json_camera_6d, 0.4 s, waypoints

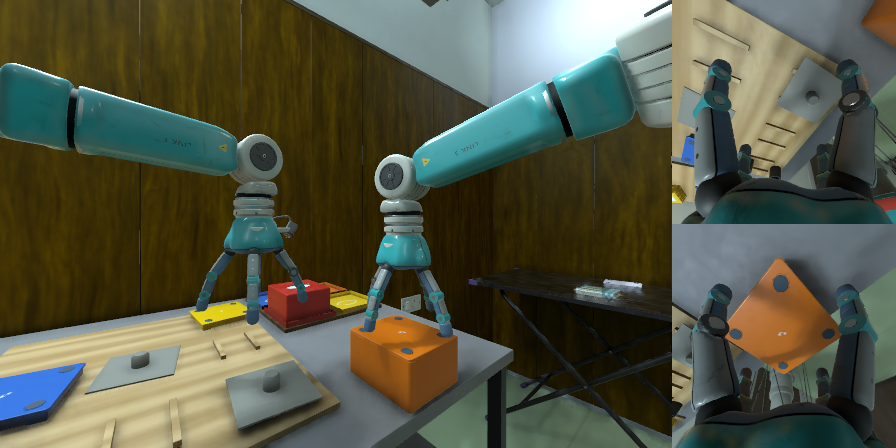R 107 142 411, 0 100 0, 59 0 -81, 126, tips 0 -73 123, 72 0 123, 0 73 123, -72 0 123. L -125 117 399, 1 100 0, 96 -1 27, 126, tips 0 73 123, 73 0 123, 0 -73 123, -73 0 123. Base. Head 0 0. Camera 242, 0 -100 0
{"right": {"position": [0.107, 0.142, 0.411], "rotation": [0.811, -0.005, 0.585, 0.585, 0.002, -0.811], "gripper": 0.126, "thumb": [0.000, -0.073, 0.123], "index": [0.072, 0.000, 0.123], "middle": [0.000, 0.073, 0.123], "ring": [-0.072, 0.000, 0.123]}, "left": {"position": [-0.125, 0.117, 0.399], "rotation": [-0.267, 0.003, 0.964, 0.964, -0.007, 0.267], "gripper": 0.126, "thumb": [0.000, 0.073, 0.123], "index": [0.073, 0.000, 0.123], "middle": [0.000, -0.073, 0.123], "ring": [-0.073, 0.000, 0.123]}, "base": [0.000, 0.000, 0.000], "head": [0.001, 0.002]}

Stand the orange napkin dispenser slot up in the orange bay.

{"right": {"position": [0.107, 0.173, 0.408], "rotation": [0.805, -0.009, 0.593, 0.593, 0.011, -0.805], "gripper": 0.126, "thumb": [0.000, -0.072, 0.123], "index": [0.072, 0.000, 0.124], "middle": [0.000, 0.073, 0.123], "ring": [-0.073, 0.000, 0.123]}, "left": {"position": [-0.124, 0.116, 0.399], "rotation": [-0.268, 0.003, 0.963, 0.963, -0.007, 0.268], "gripper": 0.126, "thumb": [0.000, 0.074, 0.123], "index": [0.073, 0.000, 0.123], "middle": [0.000, -0.074, 0.123], "ring": [-0.074, 0.000, 0.123]}, "base": [0.000, 0.000, 0.002], "head": [0.002, 0.002]}
